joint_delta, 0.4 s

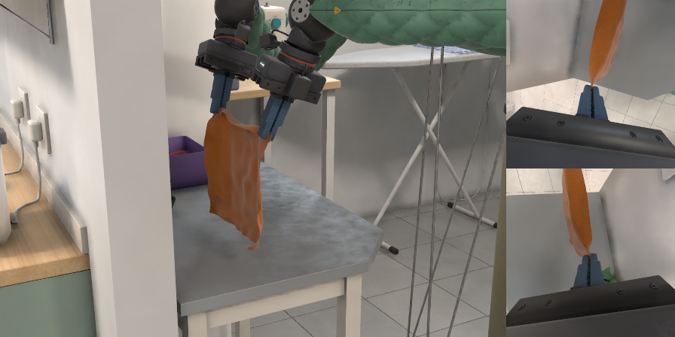R joints 37 17 -49 110 38 -90 -44, 714 89 256, 29 36 -88, 91 17 37, 2. L joints 52 65 -68 123 54 -70 -23, 678 301 256, 37 -11 -92, -92 -16 -35, 2. Torso joints 891. Base. Camera 1019 1442 560, -25 -92 -30, -96 27 -2

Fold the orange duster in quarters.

R495503499506494506501498 L495504500506493505505498 B500500500
